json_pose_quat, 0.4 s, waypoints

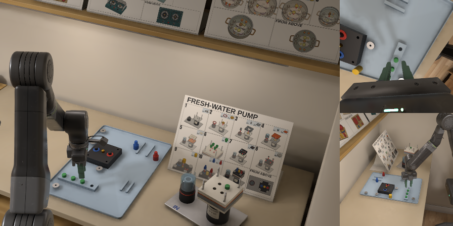R 496 35 70, 0 -1 -100, -96 -29 0, 29. Base. Camera -711 -540 1219, 81 17 -56, 23 -97 4
{"arm": {"position": [0.496, 0.035, 0.070], "rotation": [0.002, 0.803, -0.595, 0.002], "gripper": 0.029}, "base": [0.000, 0.000, 0.000]}

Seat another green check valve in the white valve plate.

{"arm": {"position": [0.496, 0.039, 0.062], "rotation": [0.000, 0.804, -0.595, 0.001]}}
